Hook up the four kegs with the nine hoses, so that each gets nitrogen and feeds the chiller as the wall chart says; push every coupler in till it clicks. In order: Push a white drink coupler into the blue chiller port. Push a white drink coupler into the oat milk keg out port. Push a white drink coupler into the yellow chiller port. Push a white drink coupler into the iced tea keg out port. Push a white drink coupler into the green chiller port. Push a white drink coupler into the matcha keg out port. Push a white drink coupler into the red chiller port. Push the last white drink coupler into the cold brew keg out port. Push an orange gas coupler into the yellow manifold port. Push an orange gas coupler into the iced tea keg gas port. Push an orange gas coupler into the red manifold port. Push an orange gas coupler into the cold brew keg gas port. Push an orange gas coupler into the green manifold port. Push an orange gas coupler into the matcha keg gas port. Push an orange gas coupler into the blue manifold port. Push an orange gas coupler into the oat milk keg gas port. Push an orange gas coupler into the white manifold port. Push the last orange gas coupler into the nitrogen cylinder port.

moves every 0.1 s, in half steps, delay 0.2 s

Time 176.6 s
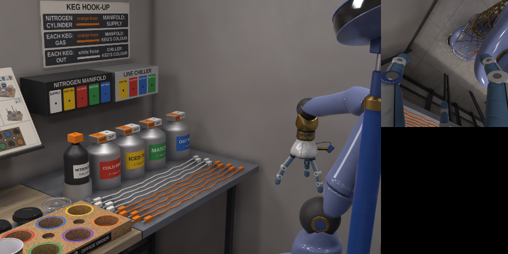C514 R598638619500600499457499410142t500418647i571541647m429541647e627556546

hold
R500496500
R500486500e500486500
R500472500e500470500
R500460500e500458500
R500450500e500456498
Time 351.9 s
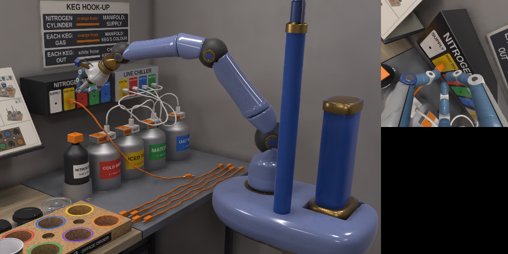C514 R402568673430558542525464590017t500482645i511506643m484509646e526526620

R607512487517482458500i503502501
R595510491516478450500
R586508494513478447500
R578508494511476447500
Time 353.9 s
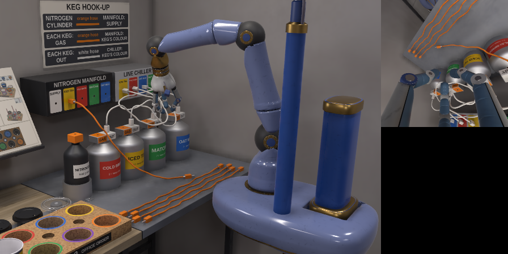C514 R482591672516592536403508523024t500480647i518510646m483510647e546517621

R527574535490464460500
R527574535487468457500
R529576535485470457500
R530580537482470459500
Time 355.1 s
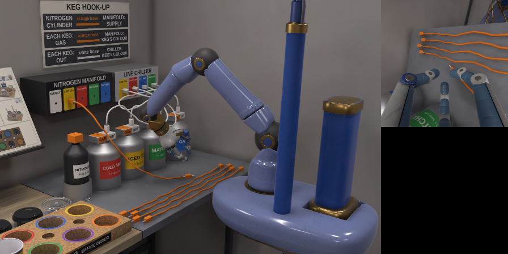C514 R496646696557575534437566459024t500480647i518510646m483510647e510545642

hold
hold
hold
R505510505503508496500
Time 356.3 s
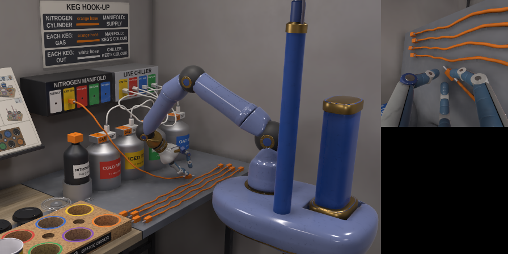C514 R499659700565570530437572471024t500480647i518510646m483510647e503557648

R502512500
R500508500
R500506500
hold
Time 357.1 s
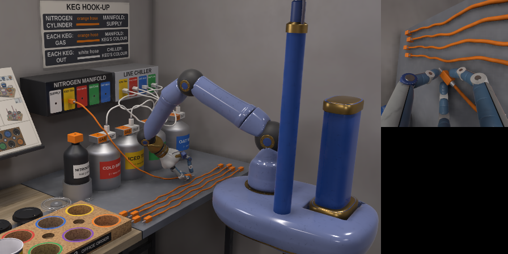C514 R500663700565570530437572471023t500480647i518509646m483508646e502559648

Rt500503500i498501501m501502501
Rt500505500i496500501m503500501
Rt500502500i498500500m502501500
Rt500504498i494498498m506498498
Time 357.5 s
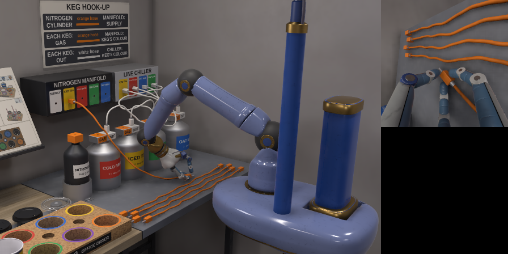C514 R500663700565570530437572471020t500482647i516508646m484508646e502559648

Rt500509496i488495494m512495494
Rt500513493i483491490m517491490
Rt500512494i482491489m518491490
R500492500t500508496
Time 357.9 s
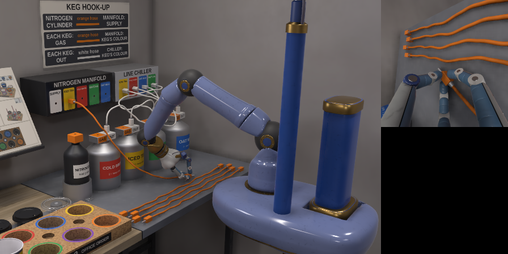C514 R500663700565570530437572471011t500489644i514505645m486506645e502560648

R500484500i482494490m517493491
R500470500
R500462500m518494490
R500460500
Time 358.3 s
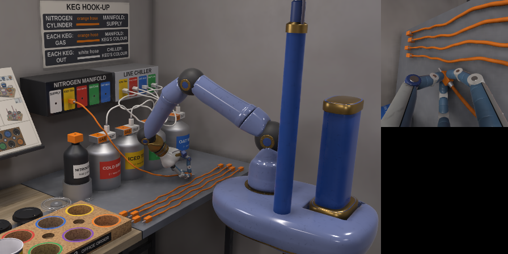C514 R500660700565570530437572470009t500490643i513505645m487505645e503557648

R500464500
R500470500
R500476500i481494490
R502486500
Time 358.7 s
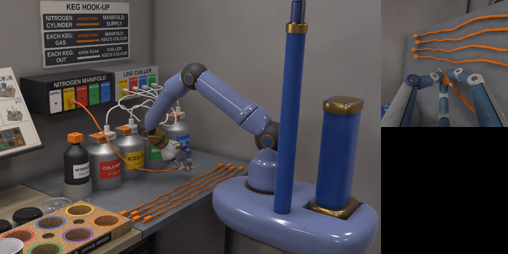C514 R500653700565570530437571470009t500490643i513505645m487505645e505553646

hold
R500498500t500506497
hold
R498494500m519494490
R497472493502500502500
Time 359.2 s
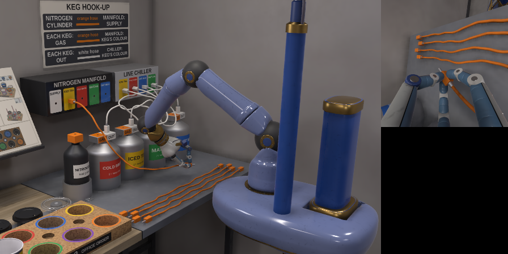C514 R500651700565570530437572470009t500490643i513505645m487505645e506552646

R494446487503502507500i481495489
R491418480509508518500
R490404476515514531500i480495489
R492404476516516537500m519495489
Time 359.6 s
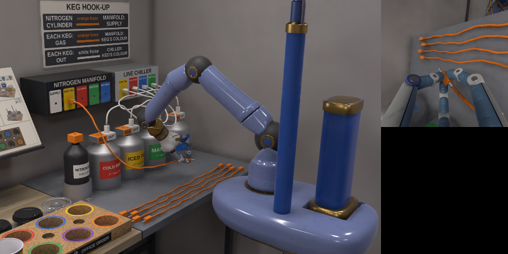C514 R498641698561573531432568474009t500491643i513505645m487505645e511544642

R491410478516518539500
R491418480514518541500
R493422481512520540500
R495426483510520540500m520495489
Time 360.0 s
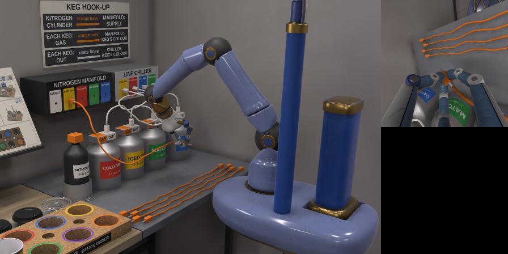C514 R496625694545583534415551489009t500491643i513506645m487506645e523531636

R493428483510522540500i480495489
R493426483508524540500t500505498
R493422481502526539500
R491418482496530534500i480496489
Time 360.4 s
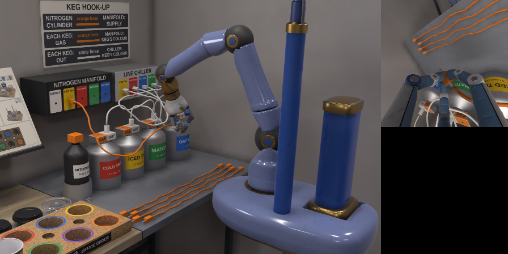C514 R494608689521591536402520508009t500491643i513506645m487506645e543519627

R484416483493532531500
R470420487491532533500
R455430491492530535500i479496489
R442448497494528536500
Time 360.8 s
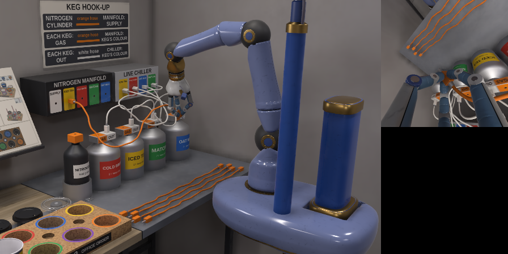C514 R490591686505596529404496529009t500491644i513506645m487506645e553516623

R433462501498526538500
R426472506499524540500t500504498
R424474506501520545500
R422476507503516545500
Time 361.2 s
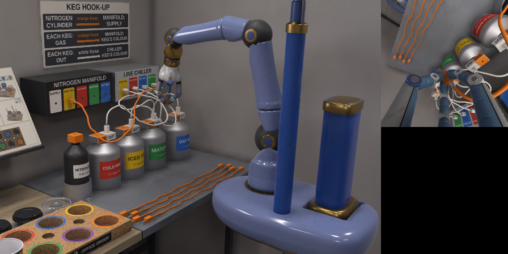C514 R478582685487595528415475546009t500491644i513506645m487506645e553516623

R418478507507514544500
R407488511510508538500
R400496514514502529500
R419504513511498518500
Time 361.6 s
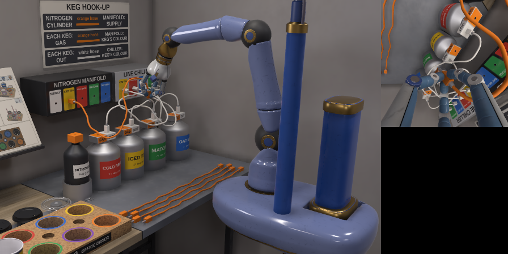C514 R458577687461585534434448554009t500491644i513506645m487506645e551516624

R448508508507498509500
R477506504t500503498
Ri478497488
hold
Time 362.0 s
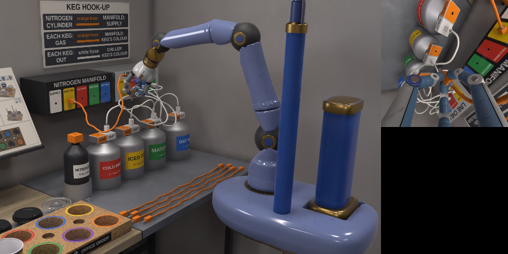C514 R445578690454580538438440551009t500491644i513506645m487506645e544518626

hold
R500500500i479497489
Rt500503499
hold
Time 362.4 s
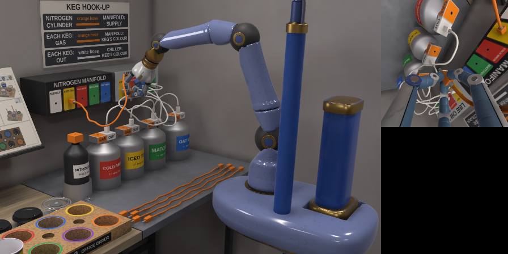C514 R445578690454580538438440550009t500491643i513506645m487506645e544518626

R497502506i478497488
R491506519
R484512536
R476520551
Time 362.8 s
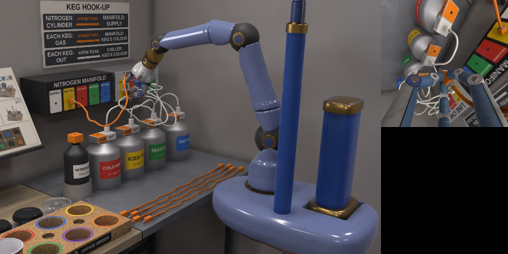C514 R444578691454580538438440550009t500491644i513506645m487506645e542519627

R475530555t500502499
R481548541
R490562525502500502500t500509495i482491489m518491490
R494570509
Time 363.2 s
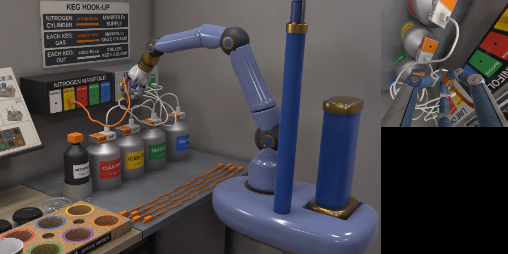C514 R439585701454580538437440550009t500490644i513506645m487506645e535523633

R500570502
R502560500
R500544498
R493522491
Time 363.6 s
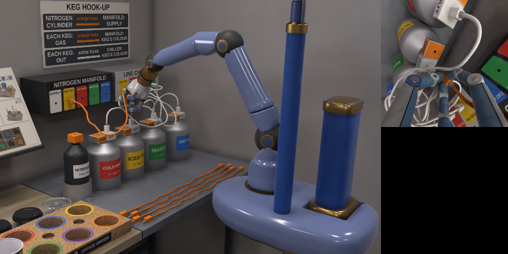C514 R439599702454580539438440550009t500491643i514504645m488505645e532525634

R486508484
R483500481
R484498483
R491498490
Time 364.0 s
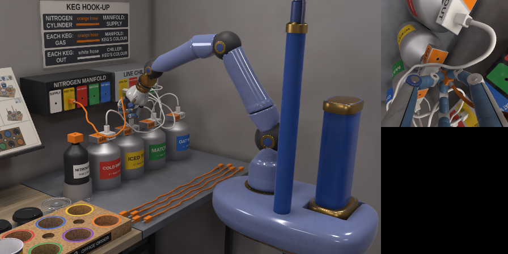C514 R437602700454580539438440550009t500491643i514504645m488505645e530526634

hold
hold
R500508498498498502500
R501516496
R501518496498500502500
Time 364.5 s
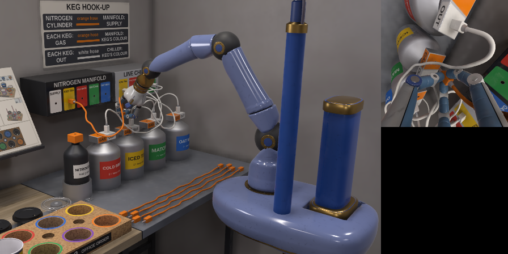C514 R436602699453580539438439550009t500491643i514504645m487505645e529526633

R501514496
R500512498498500500500
R500510500
hold
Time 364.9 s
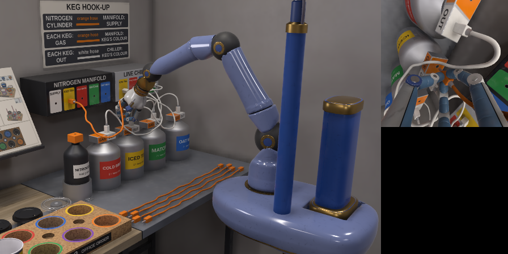C514 R436606698453580537438440550009t500491643i514504645m487505645e529526634

hold
hold
R502500500498500498500
R502500500496500497500
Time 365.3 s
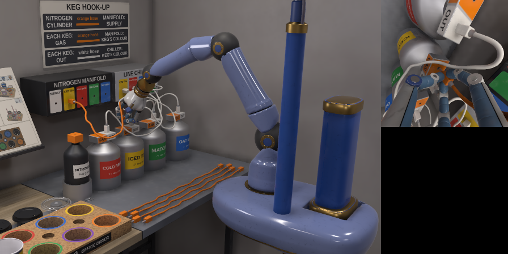C514 R436607698453580537438440551009t500491643i514504645m488505645e529527634

R502502502496500497500
R500504500
R500508500
R500510500
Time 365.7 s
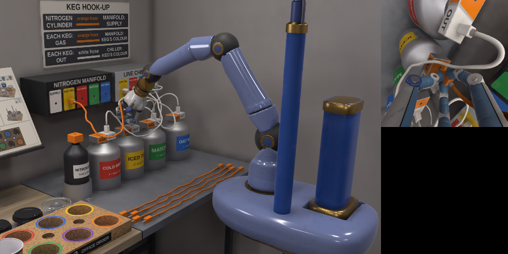C514 R436607698454582535437442552009t500491643i514504645m488505645e528527635

R500508500
hold
Rt500508496
hold
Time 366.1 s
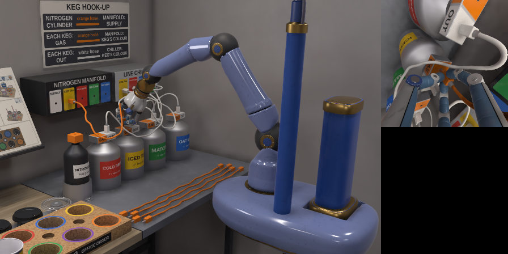C514 R436608698454581535437442552008t500492643i514504645m488506645e528527635

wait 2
R500506500498500498500t500511494i477490486m521489486
R500510502497500495500t500519487i467485475m531484475
R498514502t500521485i465484472m533482472
R498518502497500495500i465483472
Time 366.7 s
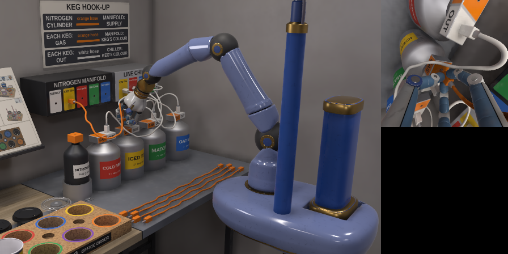C514 R436609698455582535436443552007t500493643i513504645m488506645e528528636

R498520502
R500522502496502497500
R500524502t500519487m533482472
R497526504
